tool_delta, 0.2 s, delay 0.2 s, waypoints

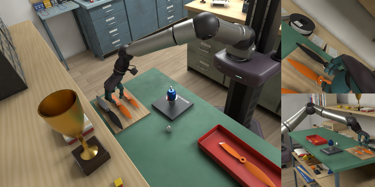R -221 643 696, 0 100 0, -83 0 -56, 24, tips 15 28 123, 23 67 125, 6 67 124, -10 40 65, -22 39 59. Camera 711, -10 67 74, 99 15 0

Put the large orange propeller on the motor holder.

R500500534499500500496t499502501i500497500m500496501r500500501l500500501
